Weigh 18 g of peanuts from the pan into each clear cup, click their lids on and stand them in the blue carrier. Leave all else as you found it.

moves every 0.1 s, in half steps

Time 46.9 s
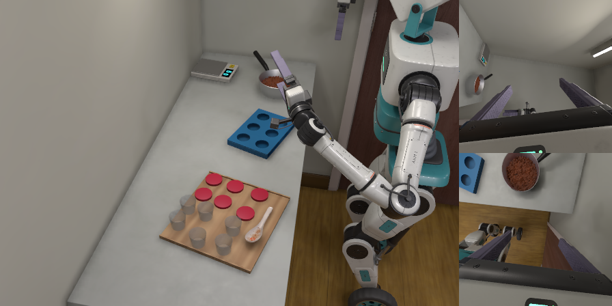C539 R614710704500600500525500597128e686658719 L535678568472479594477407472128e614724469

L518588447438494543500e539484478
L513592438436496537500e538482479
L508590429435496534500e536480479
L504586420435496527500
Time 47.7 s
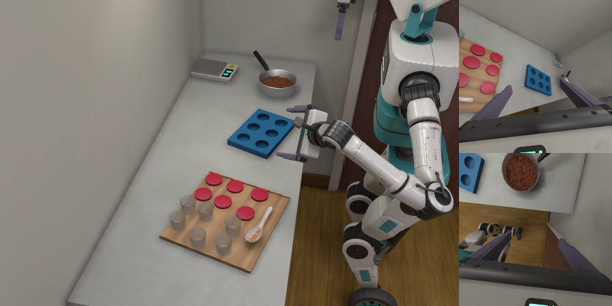C539 R614710704500600500525500597128e686658719 L541717533461557573523430567128e629714460

L506542398445496506500e518474489
L506532400449496504500e516474489
L507522404453498503500e512476490
L509514410458498500500e510478491
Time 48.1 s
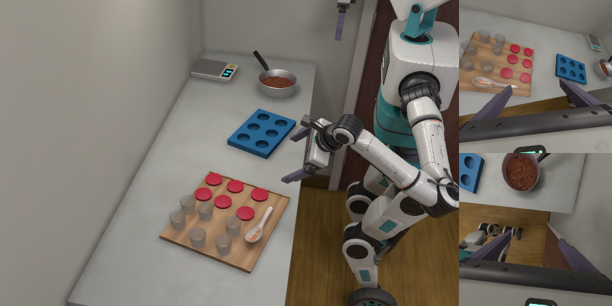C539 R614710704500600500525500597128e686658719 L543725511458579545524462589128e632709458

L511508418462496499500e508480493
L512504426466496499500e509486495
L511500436471496500500e507484496
L509496445475496499500e505482494
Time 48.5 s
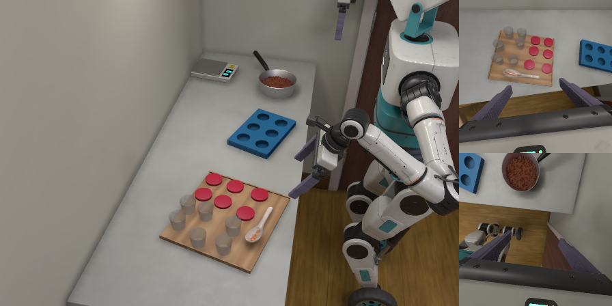C539 R614710704500600500525500597128e686658719 L546726494457588522521486597128e635706457

L509496454479498498500
L508496464484498496500
L507496473489498497500
L503498482492498500500
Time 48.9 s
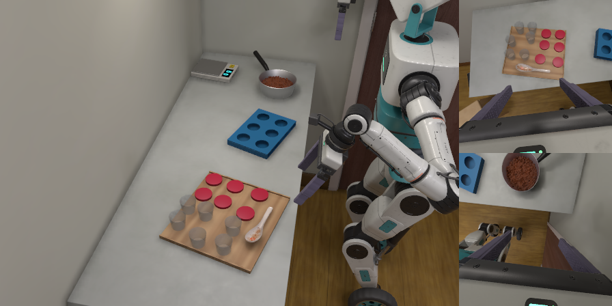C539 R614710704500600500525500597128e686658719 L547725487458590511520497598128e635704456

L502500491
L501500498
hold
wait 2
R498502501500504500500
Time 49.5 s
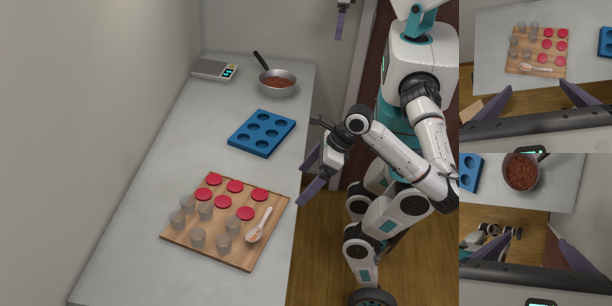C539 R614710704500600500525500597128e686658719 L548724485458590508519500598128e635704456

R497504503499508502500
R493508506499514504500
R490512507499522504500e500520508
R486518508497528505500e498524509
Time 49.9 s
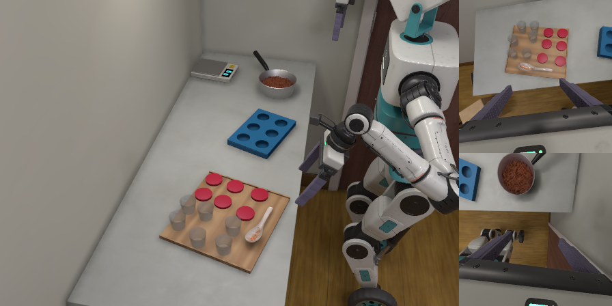C539 R613712705497600500536501593128e686660720 L548724485458590508519500598128e635704456

R484520511496534507500e496532509
R481522512496540507500e497538511
R476528511494546508500e495544512
R471532508492550509500e493550512
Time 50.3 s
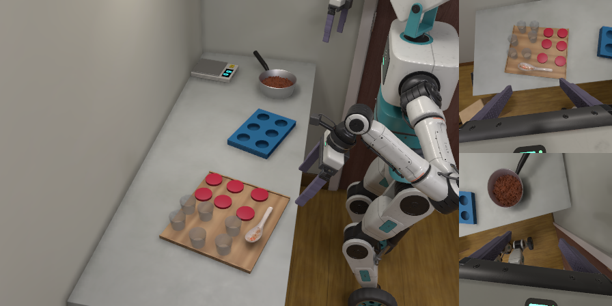C539 R608717707492600497562507578128e686669722 L548725485458590508519500598128e635704456

R469532507490552509500e489554512
R464534504490556509500e486554510
R458536500488560510500e484560509
R455538496486560510500e479564508
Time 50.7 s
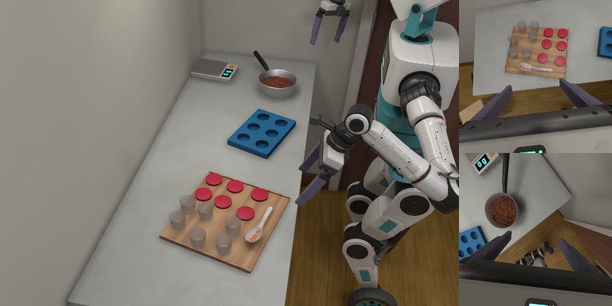C539 R602724708484599495585516550128e683681724 L548724485458590508519500598128e635704456

R450536492484562511500e476564505
R444534487482562509500e465564502
R440534480481562508500e463560500
R439532476479562508500e462556497
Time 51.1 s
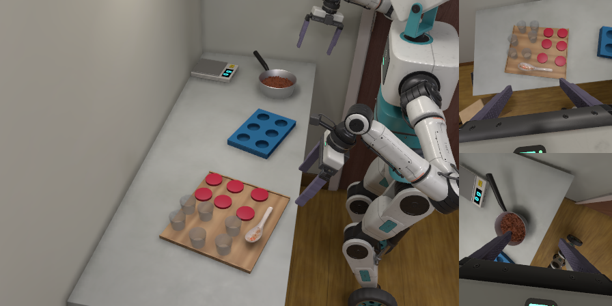C539 R590732706474596492597526503128e675695725 L548725485458590508519500598128e635704456

R437528470478560509500
R436524465478558509500
R436518460478556509500
R437514456475554507500
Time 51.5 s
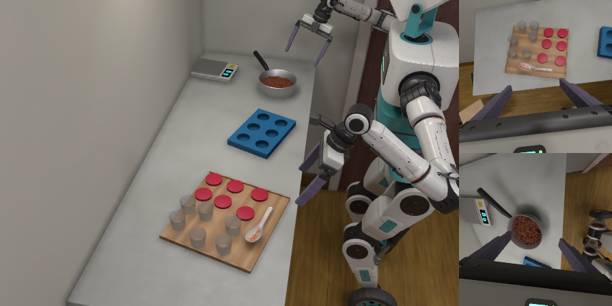C539 R575738698464593490583527451128e665707723 L548724485458590508519500598128e635704456

R438512453475550507500
R440508453475546507500
R444502452475542507500e458526483
R449498453477540507500e460520483
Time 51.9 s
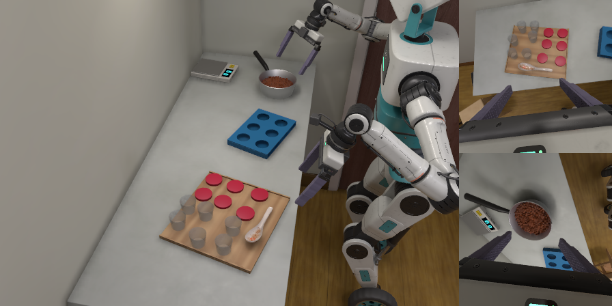C539 R561740687455588487559518421128e654715719 L548724485458590508519500598128e635704456

R453496453479536506500e461520482
R458494456481530506500e463518482
R464494461483526505500e468516484
R469492465485522504500e473512485
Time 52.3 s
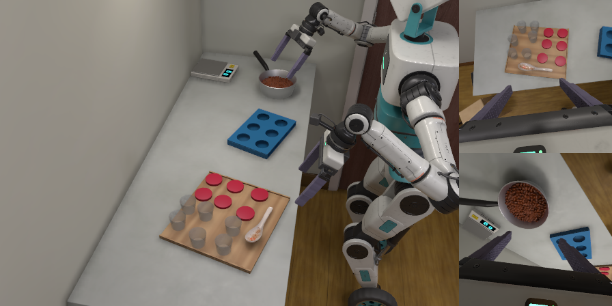C539 R552739677448585486537507407128e646719714 L548725485458590508519500598128e635704456

R475494470487516504500e478510488
R481494476490512503500e483506490
R487496483492508502500
R493496490497504503500
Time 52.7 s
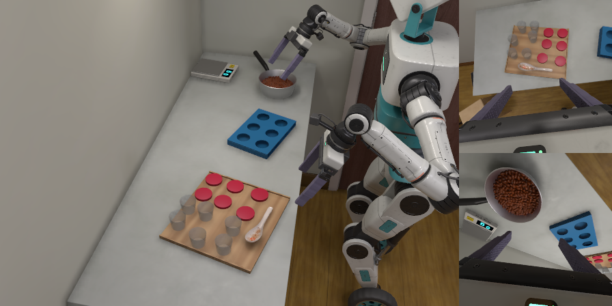C539 R547737672445582485527500404128e642720712 L548724485458590508519500598128e635704456

hold
R500500500500500500500
hold
hold
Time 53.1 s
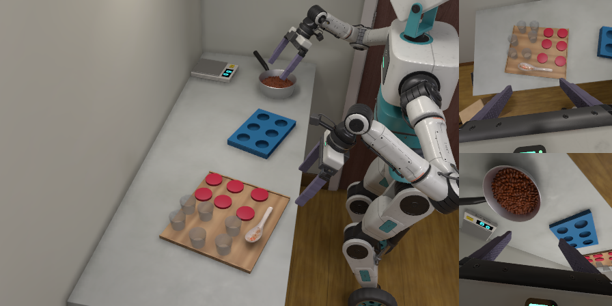C539 R547737671445582485527500404128e641721712 L548724485458590508519500598128e635704456

L500500500499500498460
L500500500499500498460
L500500500500500500460
hold
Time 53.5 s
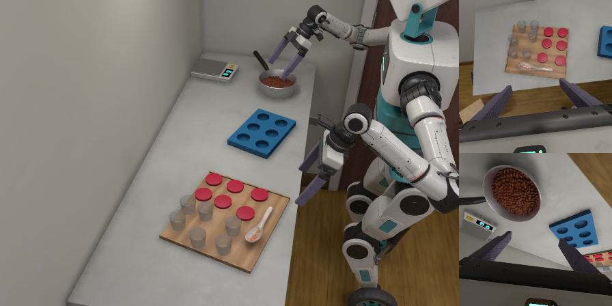C539 R547737671445582485527500404128e641721712 L548724485459591508519500598128e635703456

hold
L500500500500500500460
L500500500500500500460
L500500500500500500469
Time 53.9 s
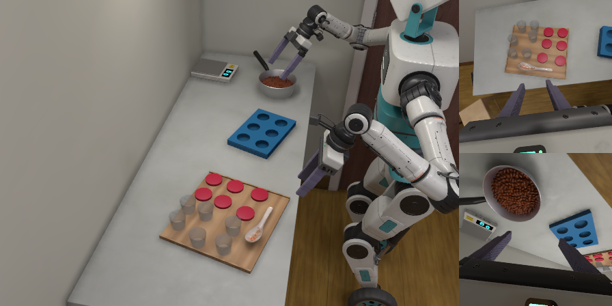C539 R547737671445582485527500404128e641721712 L548724485459591508519500598048e635704456

hold
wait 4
L499502502
L499504504502502499500
L497508505501506498500
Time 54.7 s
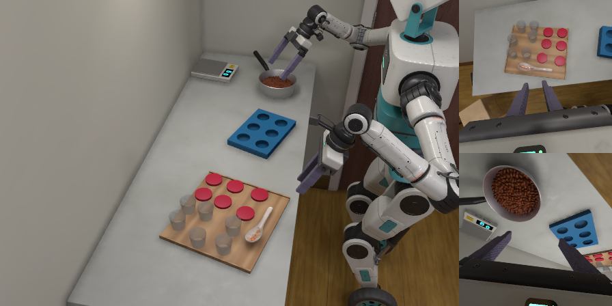C539 R547737672445582485527500404128e641721712 L548725485459591509520500598036e635704456

L498510507503508497500
L497514511503510497500e492508502
L496516514503510497500e488512503
L494518514505512494500e487514504
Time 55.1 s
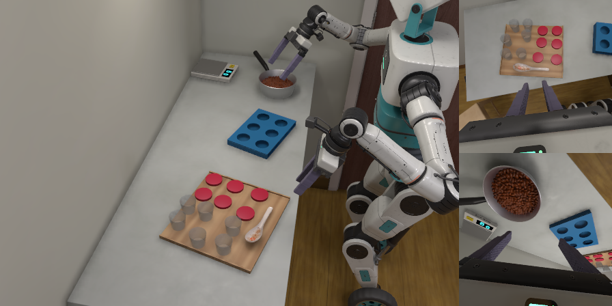C539 R547737672445582485527500404128e641721712 L547728488462591514527497596036e633705457

L495520518507516494500e487512504
L494524523507518496500e487510504
L493526525507520496500e485512504
L493526527507522496500e479514508
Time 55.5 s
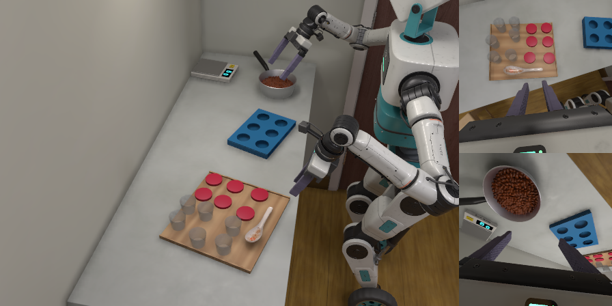C539 R547737672445582485527500404128e641721712 L545733492468592523539491592036e630707458

L492526529507524496500e478516509
L492528531507526496500e475512507
L492528536509526495500e475514507
R500500500 L492528538509528495500e472514510
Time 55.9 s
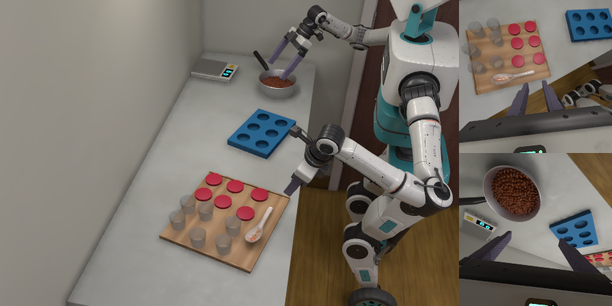C539 R547737672445582485527500404128e641721712 L544738498476592532554485583036e625710459

L492528538510530497500e470512511
L493528540510532499500e470510511
L491526540508532500500e468510511
L491524540508532500500e466506512
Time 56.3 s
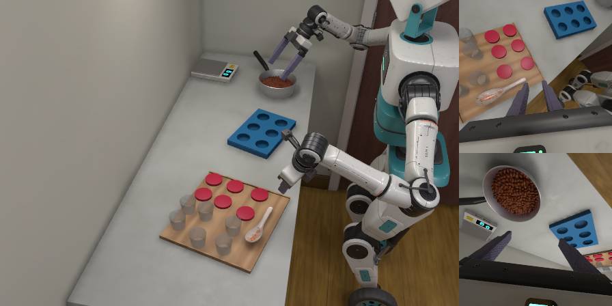C539 R547737671445582485527500404128e641721712 L542745508489589544573477565036e618712462

L493524540508534500500e464504513
L492524538509534502500e464502513
L492522538509534502500e463502515
L493522533507534502500e463498515
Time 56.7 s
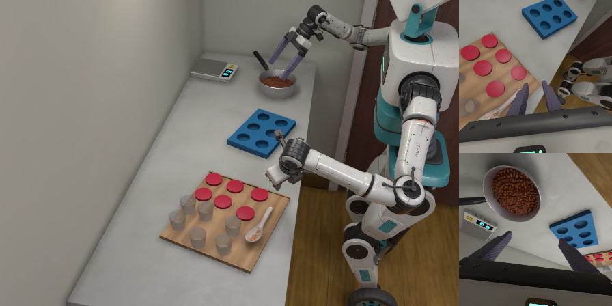C539 R547737671445582485527500404128e641721712 L540750515500586550586474545036e610713464

L492520529507532502500e466492512
L493518527507532504500e467486510
L492516521506532505500e468486511
L492516517506530505500e468484511
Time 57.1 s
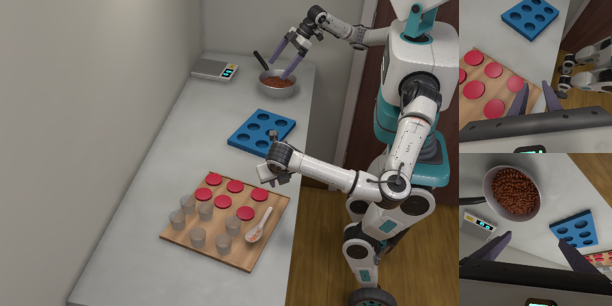C539 R547737671445582485527500404128e641721712 L538755522513584553595475517036e602710467

L491516511504528505500e470482511
L489514505504528507500e473478508
L490510501502526508500e473476508
L490508495502524506500e477474507
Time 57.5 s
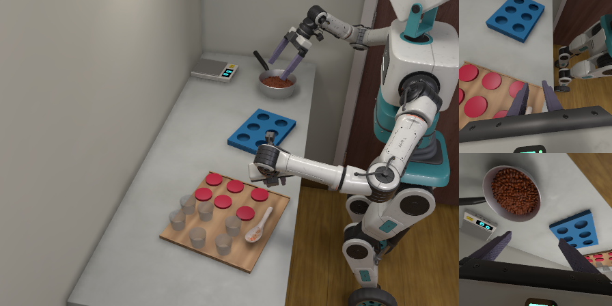C539 R547737671445582485527500404128e641721712 L536758524520583552598479495036e595706470

L488508489502522506500e476476509
L487506483500522508500e479472506
L486504479498520509500e481472506
L484502473498518509500e487472504
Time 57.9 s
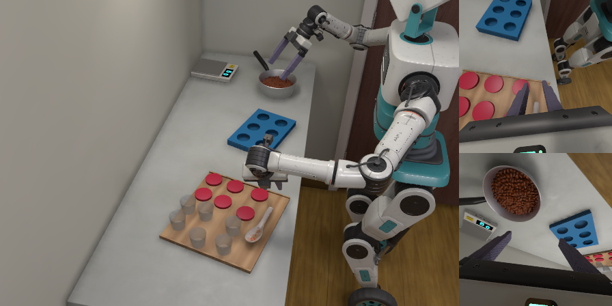C539 R547737672445582485527500404128e641721712 L533759521524584549596484479036e590700471

L486500473500516506500e485472506
L487498468498514507500e490470503
L486496467498514509500e490474503
L486494465498512509500e492478502
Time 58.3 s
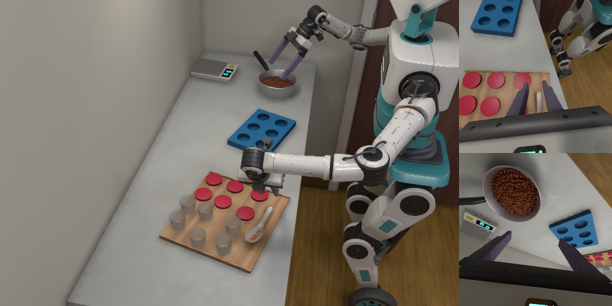C539 R547737671445582485527500404128e641721712 L530758514525586545594490468036e587694472

L487494464496512507500e492474502
L487494464496510507500e494476502
L487490464498508507500e498476501
L489490464498508507500e496476501
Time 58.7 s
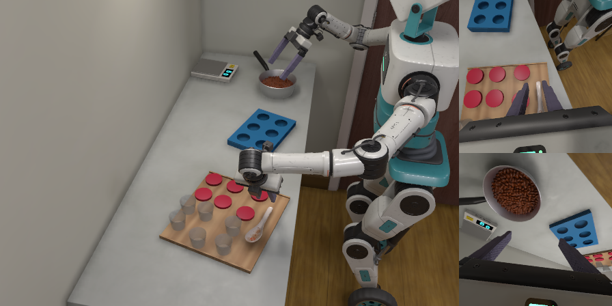C539 R547737672445582485527500404128e641721712 L528757507524588542592494461036e586689473

L490490467498506507500e499480498
L494492471497506505500e498484501
L494492471497506505500e500488500
L495492474497504505500e501490498
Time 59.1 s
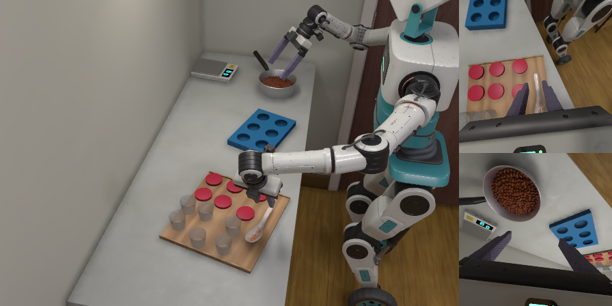C539 R547737671445582485527500404128e641721712 L526754499521589539590498456036e586685473

L494494479497502505500e501492496
L497496484e499492498
Re500498500 L497496488499502502500e500492500
L498496492e501492502
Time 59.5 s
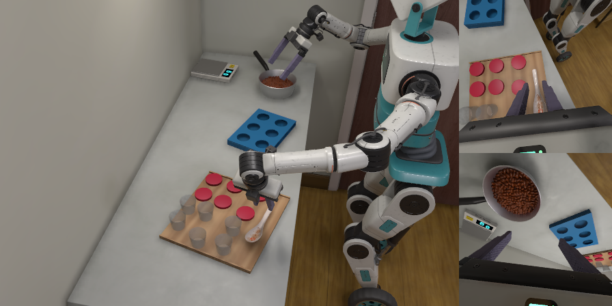C539 R547737671445582485527500404128e642720712 L525753495519590538589500455036e586683472

L499498496e500498500
hold
hold
hold
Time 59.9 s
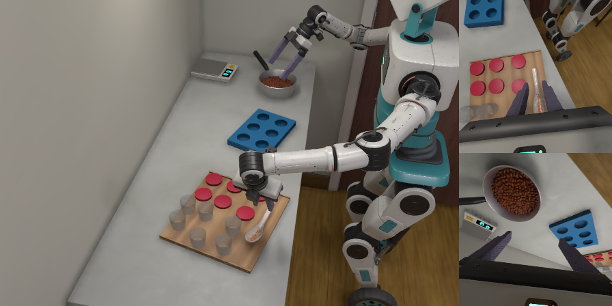C539 R547737671445582485527500404128e642720712 L525753495519591538589500455036e586683472

L500508500
L502518501
L503534503500502500500
L503548503
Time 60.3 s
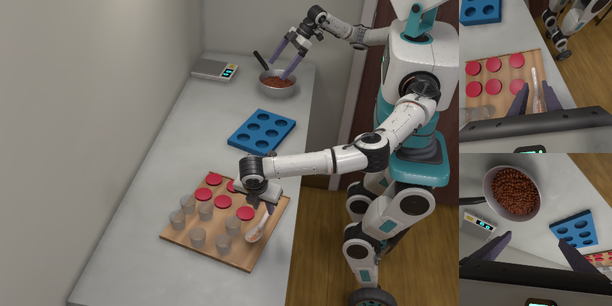C539 R547737671445582485527500404128e642720712 L525757495520591538589500454036e586684473

L501552502
L501550502
L501538502
L500524500
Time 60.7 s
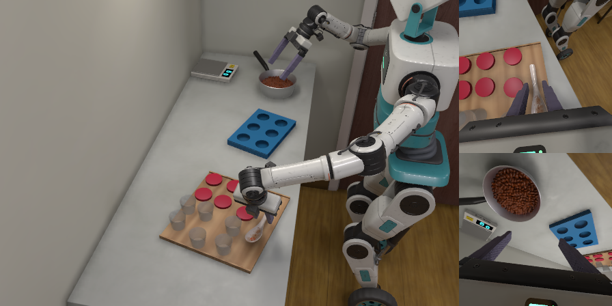C539 R547737671445582485527500404128e642720712 L525768495520590538589500454036e585688474

hold
L500502500
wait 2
L500502500
L500506500
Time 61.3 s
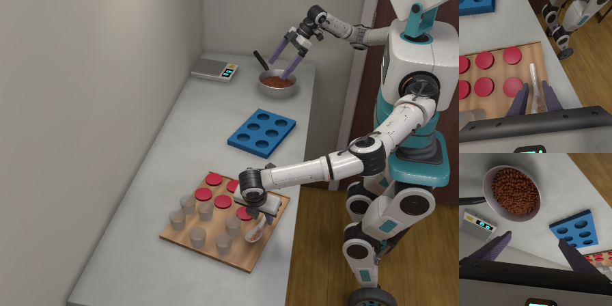C539 R547737671445582485527500404128e642720712 L525769495520591538589500454036e585688474

L500508500
L500508500
L500510500
L500510500
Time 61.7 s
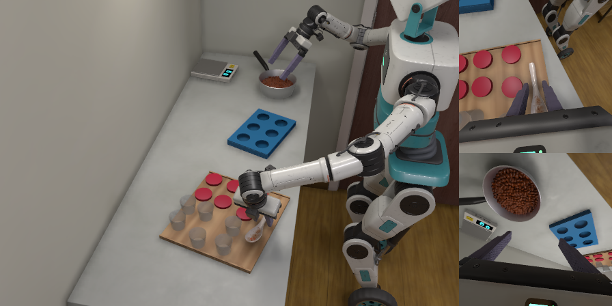C539 R547737671445582485527500404128e642720712 L525771495520591538589500454036e584689474

L500510500
L498510501
L500500500
hold
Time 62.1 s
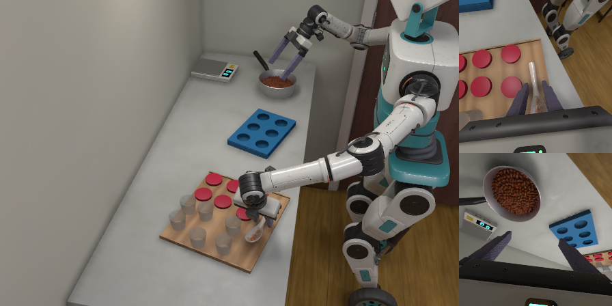C539 R547737672445582485527500404128e642720712 L525772495520591538589500454036e584689475

hold
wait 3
L498500501
L498498499500498500495
hold
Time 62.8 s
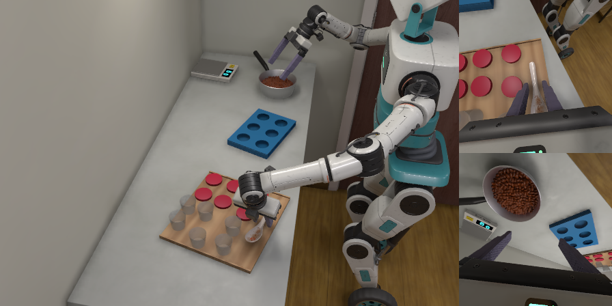C539 R547737671445582485527500404128e642720712 L525771495519591538589500455036e584689475

hold
hold
L500500500500500500495
hold
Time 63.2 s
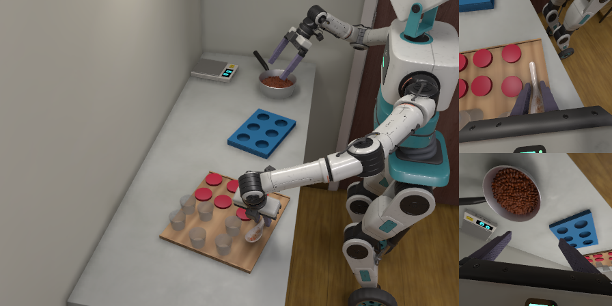C539 R547737671445582485527500404128e642720712 L525771495519591538589500455026e584689475

L500500500500500500495
hold
L500500500500500500495
hold
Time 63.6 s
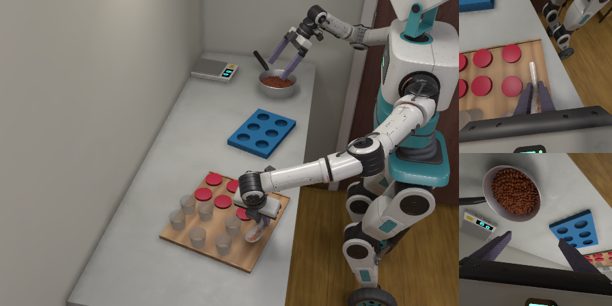C539 R547737671445582485527500404128e642720712 L525771495519591538589500455018e584689475

L500500500500500500495
hold
L500500500500500500495
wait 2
R497500490500502500500 L500490500
R494500479500506500500 L500476500
R489500462500510500500 L500456500
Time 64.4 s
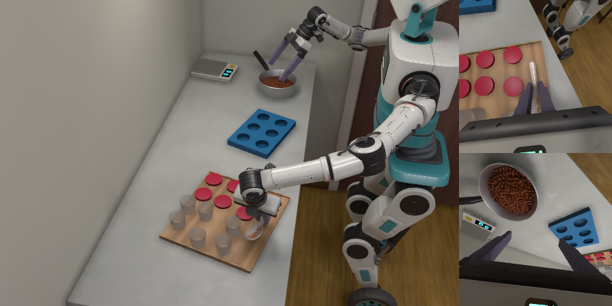C539 R546737668444582487524500403128e640721711 L525768495519591538589500455018e585688474

R484500444500514500500 L500436500
R481500426500516500500 L500420500
R478498419500518500500 L500412500
R478498425500518500500 L500416500
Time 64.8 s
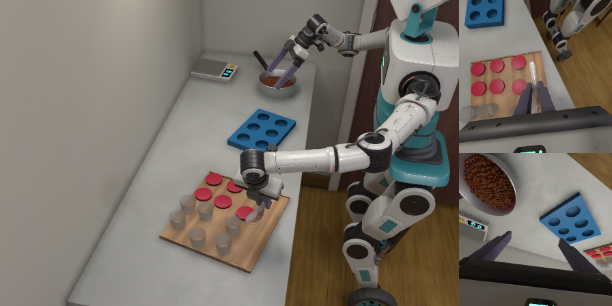C539 R543737654443582493513500401128e627723702 L525752495519591538589500455018e587683472

R481500437500516500500e446488464 L502428501
R489500455500512500500e464478483 L501448502
R494500473500506500500e479482492 L500470500
L500486500
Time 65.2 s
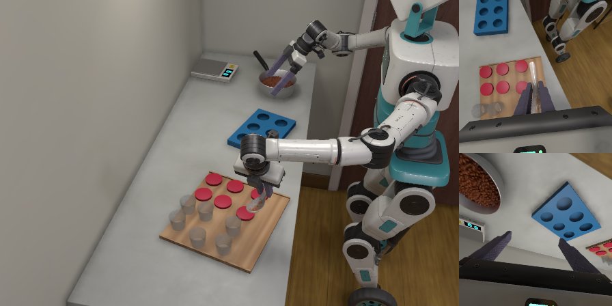C539 R540737644443582499503501400128e618720696 L525740495519591538589500455018e587680472

R499500496
R500500500
hold
hold
B500500496
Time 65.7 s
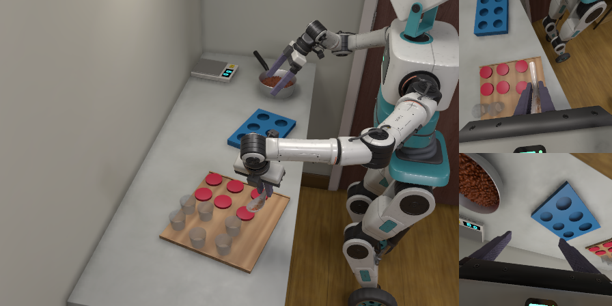C539 R539737644443582498504500400128e618720696 L525740495519591538589500455018e587680472

B500500488
B500500478
R501500502500502500500 L499500502 B500500469
B500500461
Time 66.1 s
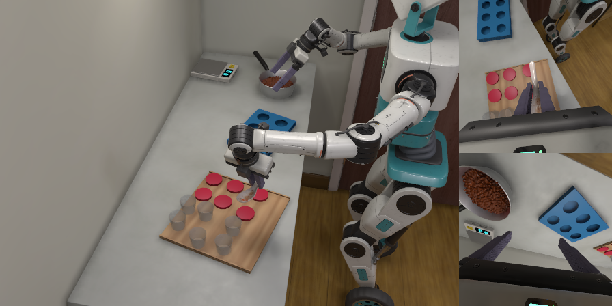C539 R543737651443582502497500400128e624720699 L520740504522590537586500449018e580680477

B500500454
R501500502 L501500502 B500500447
B500500441
L499500502 B500500435
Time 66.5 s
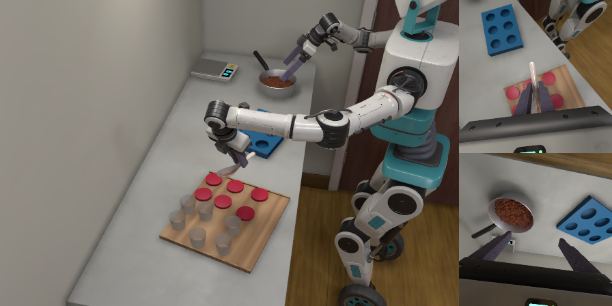C539 R557737672444582513478500402128e643720704 L507740532528591532575500434018e564680491

B500500430
B500500426
L500500500499500502500 B500500423
B500500421
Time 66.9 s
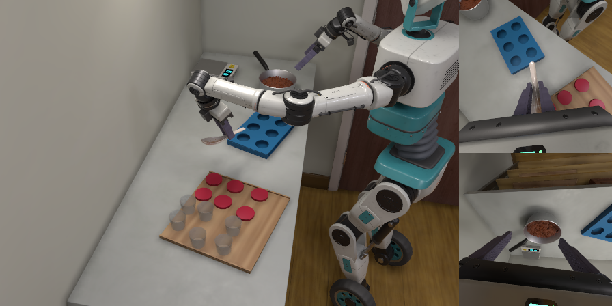C539 R580737695449582525457500410128e670720705 L498740570534591524558500419018e545680517

R502500501 B500500419
B500500419
R500500500 B500500420
B500500423
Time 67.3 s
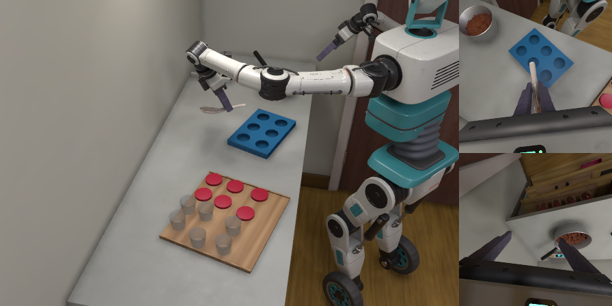C539 R609737712456582537436500423128e699720700 L499740611539591515536500407018e531680548

B500500425
B500500429
B500500434
B500500439
